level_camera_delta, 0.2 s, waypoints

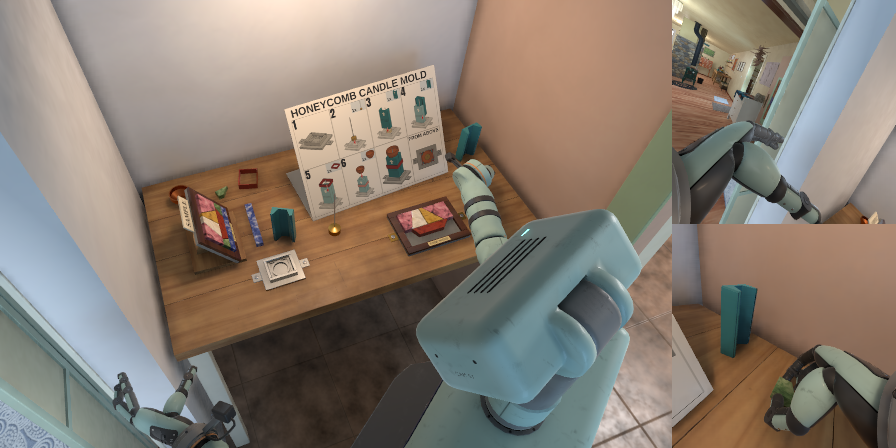R 378 1054 971, -17 89 43, 90 -4 43, 10, tips 14 23 91, 15 54 92, 5 37 55. L -265 749 294, -21 28 94, 98 12 19, 81, tips 13 10 103, 18 -89 104, 3 -89 105. Base. Camera 1077, 0 79 61, 100 0 0

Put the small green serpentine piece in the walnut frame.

R486475484502483501490t500505498i501494498m500501498 L500500499500500500500 B500500500
